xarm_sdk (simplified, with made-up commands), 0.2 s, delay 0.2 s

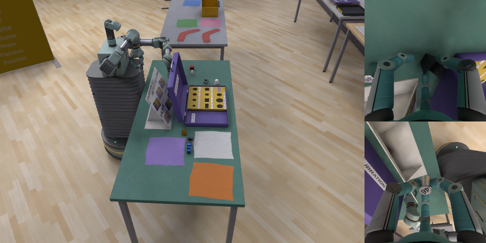R 300 -300 340, 5 0 -100, -65 76 -3, 20, tips 0 -18 146, 16 9 147, -15 9 146. L 538 -94 33, 29 -13 -95, 79 60 16, 52, tips 0 34 146, 29 -17 147, -30 -17 146. Base. Camera 764 -2053 1354, -8 75 -66, 100 7 -4
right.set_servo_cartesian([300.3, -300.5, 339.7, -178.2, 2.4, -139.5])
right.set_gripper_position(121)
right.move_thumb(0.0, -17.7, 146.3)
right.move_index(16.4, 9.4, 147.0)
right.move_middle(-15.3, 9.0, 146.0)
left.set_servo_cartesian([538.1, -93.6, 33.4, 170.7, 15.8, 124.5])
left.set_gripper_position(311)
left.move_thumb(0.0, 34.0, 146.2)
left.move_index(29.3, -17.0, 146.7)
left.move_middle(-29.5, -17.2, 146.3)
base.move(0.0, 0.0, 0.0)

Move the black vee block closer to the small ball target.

right.set_servo_cartesian([300.2, -300.4, 340.3, -178.2, 2.4, -139.5])
right.set_gripper_position(32)
right.move_thumb(1.0, -4.8, 140.3)
right.move_index(-1.6, -3.5, 136.1)
right.move_middle(-2.2, 3.0, 139.1)
left.set_servo_cartesian([541.0, -95.6, 26.5, 170.7, 15.8, 124.5])
left.set_gripper_position(312)
left.move_index(29.3, -17.1, 146.7)
left.move_middle(-28.9, -16.8, 146.3)
base.move(0.1, 0.0, 0.0)
